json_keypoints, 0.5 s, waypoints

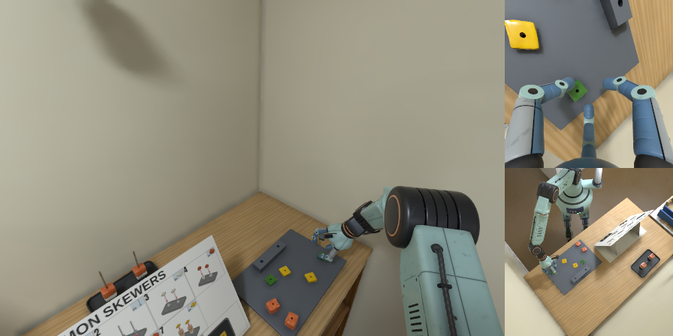R 627 -203 58, 39 30 -87, 86 -44 24, 50, tips 0 -33 146, 28 16 146, -29 17 147. Base. Camera 58 191 738, 87 -19 -47, -21 -98 0
{"arm": {"points": [579.6, -238.6, 162.5, 596.7, -187.7, 49.7, 657.0, -218.6, 66.5], "thumb": [0.0, -33.0, 146.3], "index": [28.2, 16.2, 146.3], "middle": [-28.7, 16.6, 146.8]}, "base": [0.0, 0.0, 0.000]}

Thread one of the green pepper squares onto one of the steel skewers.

{"arm": {"points": [581.8, -239.8, 134.5, 597.1, -188.3, 21.7, 657.9, -216.2, 38.4], "thumb": [0.0, -33.8, 146.2], "index": [27.7, 15.9, 146.6], "middle": [-29.3, 16.3, 146.7]}, "base": [0.5, -0.4, 0.000]}
